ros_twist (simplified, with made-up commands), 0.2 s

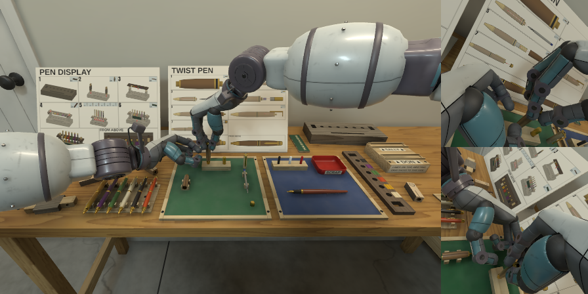R 806 37 92, 0 -1 -100, 61 79 -1, 2, tips 22 46 153, 34 66 154, 9 72 154. L 808 61 45, 7 -91 -40, -99 -13 10, 13, tips 24 -34 134, 26 -81 136, 8 -54 93. Base. Head 0 32. Camera 268 0 419, 85 0 -53, 0 -100 0

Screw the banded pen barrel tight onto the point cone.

right_twist: {linear: {x: -0.002, y: 0.002, z: 0.000}, angular: {x: 0.00, y: -0.02, z: -1.23}}
right_gripper: {position: 0.000}
right_thumb: {thumb_x: 0.000, thumb_y: 0.000, thumb_z: 0.000}
right_index: {index_x: 0.000, index_y: 0.000, index_z: 0.000}
right_middle: {middle_x: 0.000, middle_y: 0.000, middle_z: 0.000}
left_twist: {linear: {x: 0.000, y: 0.000, z: 0.000}, angular: {x: 0.00, y: 0.00, z: 0.00}}
left_gripper: {position: 0.013}
left_thumb: {thumb_x: 0.000, thumb_y: 0.000, thumb_z: 0.000}
left_index: {index_x: 0.000, index_y: 0.000, index_z: 0.000}
left_middle: {middle_x: 0.000, middle_y: 0.000, middle_z: 0.000}
cmd_vel: {linear: {x: 0.000, y: 0.000}, angular: {z: 0.00}}
head: {pan: 0.00, tilt: 0.00}
